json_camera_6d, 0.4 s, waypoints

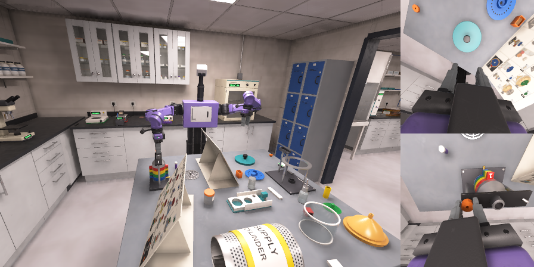R -274 110 1082, -4 95 32, 38 31 -87, 27. L 355 -73 1316, -4 95 32, -78 18 -61, 44. Base. Camera 646, 4 -95 -32
{"right": {"position": [-0.274, 0.110, 1.082], "rotation": [0.926, -0.088, 0.368, 0.376, 0.308, -0.874], "gripper": 0.027}, "left": {"position": [0.355, -0.073, 1.316], "rotation": [0.630, 0.273, -0.727, -0.775, 0.177, -0.606], "gripper": 0.044}, "base": [0.000, 0.000, 0.000]}

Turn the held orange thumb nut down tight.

{"right": {"position": [-0.273, 0.109, 1.082], "rotation": [0.788, 0.221, -0.574, -0.614, 0.230, -0.755], "gripper": 0.021}, "left": {"position": [0.356, -0.073, 1.317], "rotation": [0.634, 0.268, -0.726, -0.773, 0.181, -0.608], "gripper": 0.044}, "base": [0.000, 0.000, 0.001]}
